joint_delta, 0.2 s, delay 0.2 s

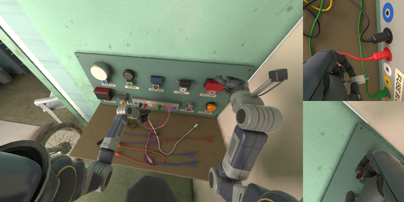R joints 22 25 -17 131 1 -80 105, 528 -226 474, 85 50 -13, 46 -85 -27, 24, tips 16 20 106, 16 74 107, 7 44 74, -10 40 66, -21 39 60. L joints 16 14 -21 80 31 -68 117, 548 87 97, 51 -80 -31, 2 -35 94, 2, tips 18 -34 107, 20 -57 109, 6 -45 62, -10 -44 55, -23 -42 50. Torso joints 740. Base. Camera 110 11 757, 64 10 -76, 15 -99 0

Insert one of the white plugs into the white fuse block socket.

R500499500501500500500500t500500500i500500500m500500500r500500499l500500500 L497513501482503506507498t501486491i502517488m500499499r500500500l500500500 B500500500
